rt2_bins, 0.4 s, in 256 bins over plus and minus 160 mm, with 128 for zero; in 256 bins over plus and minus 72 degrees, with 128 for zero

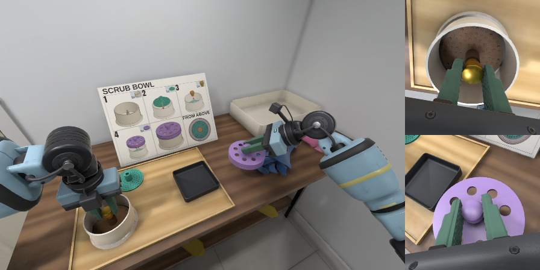R 625 -182 929, 36 70 -62, 89 -45 1, 24. L 462 222 880, 0 0 -100, 32 -95 0, 25. Base. Camera 209 -6 1302, 80 -6 -60, -7 -100 0

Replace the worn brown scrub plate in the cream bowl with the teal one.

0 128 128 128 128 128 128 253 128 128 128 128 128 219 255 128 128 128
